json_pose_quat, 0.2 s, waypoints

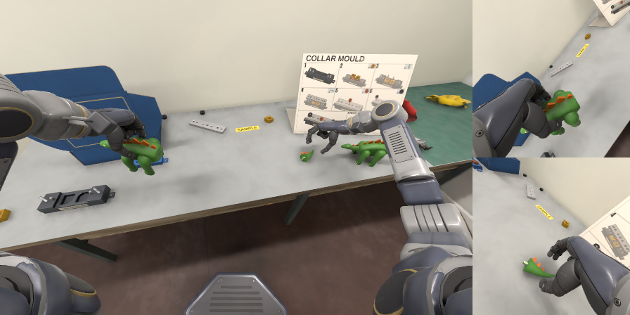R 596 -321 846, -7 21 -98, 80 59 7, 51, tips 15 14 124, 23 80 125, 6 80 125, -10 40 66, -21 39 60. L 413 251 1022, 9 -1 -100, -98 18 -9, 23, tips 15 -20 124, 15 -72 125, 6 -46 62, -10 -43 56, -22 -42 51. Base. Head 0 49. Camera 112 0 1326, 66 0 -75, 0 -100 0
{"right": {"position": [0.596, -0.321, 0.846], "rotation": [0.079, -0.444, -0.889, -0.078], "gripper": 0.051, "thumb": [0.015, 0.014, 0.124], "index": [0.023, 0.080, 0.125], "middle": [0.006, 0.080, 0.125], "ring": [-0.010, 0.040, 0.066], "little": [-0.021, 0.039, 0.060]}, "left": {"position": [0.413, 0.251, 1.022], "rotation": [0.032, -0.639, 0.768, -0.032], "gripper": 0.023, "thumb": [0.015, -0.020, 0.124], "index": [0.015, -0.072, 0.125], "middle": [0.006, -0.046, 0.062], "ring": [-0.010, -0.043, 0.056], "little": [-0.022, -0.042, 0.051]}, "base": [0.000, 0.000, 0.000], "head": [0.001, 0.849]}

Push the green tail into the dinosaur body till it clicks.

{"right": {"position": [0.596, -0.321, 0.843], "index": [0.023, 0.079, 0.125]}, "left": {"position": [0.413, 0.251, 1.023], "gripper": 0.008, "thumb": [0.019, -0.060, 0.108], "index": [0.023, -0.028, 0.104], "ring": [-0.011, -0.042, 0.056]}, "head": [0.003, 0.850]}
